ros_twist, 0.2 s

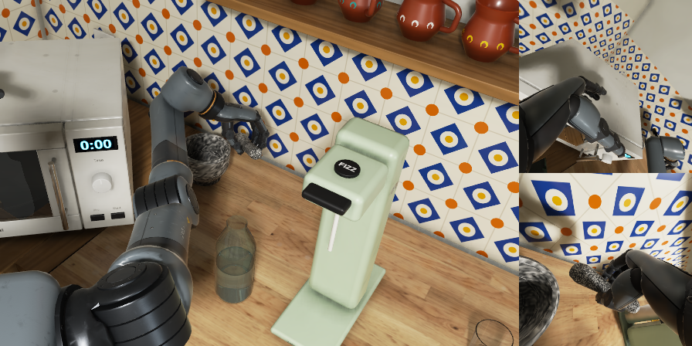R 702 -474 1061, -19 -24 -95, 24 -95 19, 19, tips 17 28 123, 25 65 124, 6 62 124, -14 62 121. L 616 21 1305, 32 -86 -40, -86 -44 26, 96, tips 17 13 122, 29 -106 124, 6 -107 125, -18 -107 121. Camera -291 -247 1831, 74 -20 -64, -20 -98 6

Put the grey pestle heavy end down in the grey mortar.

right_twist: {linear: {x: 0.047, y: 0.004, z: 0.034}, angular: {x: 0.05, y: 0.28, z: 0.69}}
right_gripper: {position: 0.005}
right_thumb: {thumb_x: 0.000, thumb_y: 0.000, thumb_z: 0.000}
right_index: {index_x: 0.000, index_y: 0.000, index_z: 0.000}
right_middle: {middle_x: 0.000, middle_y: 0.000, middle_z: 0.000}
right_ring: {ring_x: 0.000, ring_y: 0.000, ring_z: 0.000}
left_twist: {linear: {x: 0.000, y: 0.000, z: 0.000}, angular: {x: 0.00, y: 0.00, z: 0.00}}
left_gripper: {position: 0.096}
left_thumb: {thumb_x: 0.000, thumb_y: 0.000, thumb_z: 0.000}
left_index: {index_x: 0.000, index_y: 0.000, index_z: 0.000}
left_middle: {middle_x: 0.000, middle_y: 0.000, middle_z: 0.000}
left_ring: {ring_x: 0.000, ring_y: 0.000, ring_z: 0.000}
